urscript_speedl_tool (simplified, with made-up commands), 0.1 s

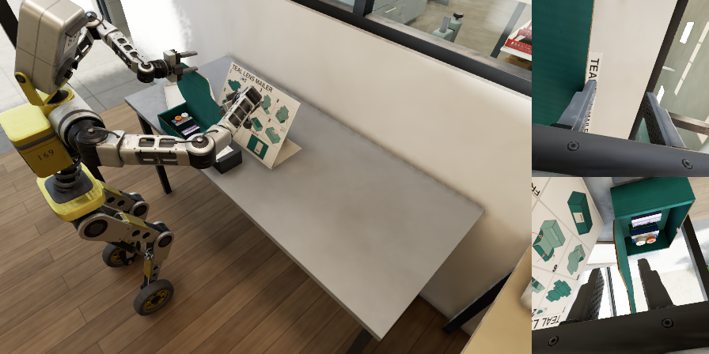R -152 797 1075, -50 67 55, -73 1 -68, 40. L -288 679 1243, 74 14 66, 11 -99 9, 54. Base. Camera 1791, 0 74 67, 100 0 0

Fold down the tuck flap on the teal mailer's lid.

right: speedl(in_tool([0.000, 0.000, 0.000, 0.00, 0.00, 0.00]), a=5)
right: rq_move(162)
left: speedl(in_tool([0.002, -0.033, -0.046, 0.06, 0.00, 0.00]), a=5)
left: rq_move(131)
set_base([0.000, 0.000, 0.00])
